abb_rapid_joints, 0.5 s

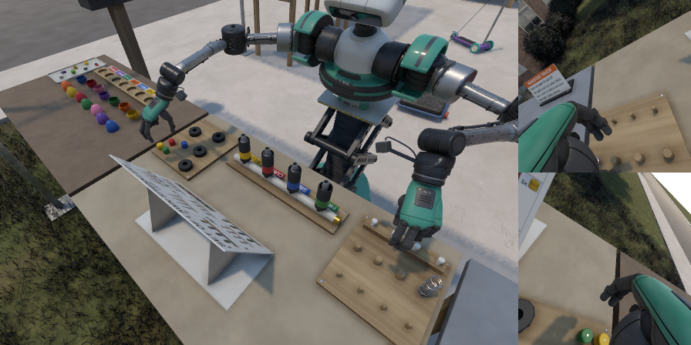R joints 103 56 -91 69 -108 57 -149, 690 -412 106, 0 -2 -100, 97 -22 0, 68, tips 15 6 124, 24 88 126, 6 89 125, -10 40 66, -21 39 60. L joints 91 78 -70 107 62 -76 52, 558 391 148, -1 0 -100, -93 -37 1, 43, tips 15 -18 125, 24 -76 126, 7 -76 126, -10 -40 66, -21 -39 59. Torso joints 179. Base. Camera 991 375 699, -48 -48 -73, -67 74 -3
T_ROB_R: MoveAbsJ [102.9,55.5,-91.1,68.5,-108.5,57.3,-148.8], vmax, fine, tool0;
T_ROB_R: g_MoveTo 67.8;
T_ROB_R: Set_thumb [15.1,5.8,124.4];
T_ROB_R: Set_index [23.8,88.4,125.6];
T_ROB_R: Set_middle [6.2,88.8,125.3];
T_ROB_R: Set_ring [-10.1,40.4,66.4];
T_ROB_R: Set_little [-21.0,39.4,59.7];
T_ROB_L: MoveAbsJ [91.1,77.5,-70.5,107.3,62.0,-75.9,52.1], vmax, fine, tool0;
T_ROB_L: g_MoveTo 43.1;
T_ROB_L: Set_thumb [15.0,-17.7,124.6];
T_ROB_L: Set_index [24.1,-75.7,126.1];
T_ROB_L: Set_middle [6.7,-75.9,125.7];
T_ROB_L: Set_ring [-10.0,-40.3,66.0];
T_ROB_L: Set_little [-21.4,-39.4,59.3];
Set_torso [179.3];
Set_base [0.0,0.0,0.0];

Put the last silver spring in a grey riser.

T_ROB_R: g_MoveTo 68.0;
T_ROB_R: Set_thumb [15.2,5.5,124.4];
T_ROB_R: Set_index [23.8,88.6,125.6];
T_ROB_R: Set_middle [6.0,89.3,125.3];
T_ROB_R: Set_ring [-10.2,40.7,66.0];
T_ROB_R: Set_little [-21.5,39.4,59.0];
T_ROB_L: MoveAbsJ [86.2,80.2,-70.5,94.9,59.4,-69.6,51.7], vmax, fine, tool0;
T_ROB_L: Set_thumb [15.1,-17.8,124.6];
T_ROB_L: Set_index [24.1,-75.8,126.0];
T_ROB_L: Set_middle [6.7,-76.0,125.6];
T_ROB_L: Set_ring [-10.0,-40.5,65.9];
T_ROB_L: Set_little [-21.2,-39.3,59.3];
Set_base [0.0,-0.1,0.0];
